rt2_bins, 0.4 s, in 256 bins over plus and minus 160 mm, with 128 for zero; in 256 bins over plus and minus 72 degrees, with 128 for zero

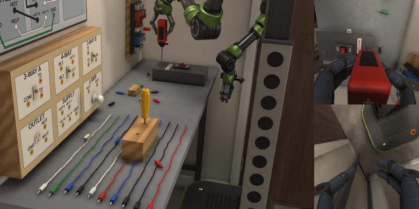R 72 -280 750, 0 0 -100, 31 95 0, 40, tips 0 -29 145, 12 28 147, -12 28 147. L 412 -175 1092, -2 1 -100, 100 -1 -2, 35, tips 0 27 145, 12 -25 146, -12 -25 146. Base. Camera -35 1703 1492, 22 -90 -38, -97 -25 4

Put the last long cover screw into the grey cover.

0 128 128 128 128 128 128 175 128 128 128 128 128 128 128 128 128 127 128 119 128 127 128 214 128 128 128 128 128 128 128 128 128 128 128 128
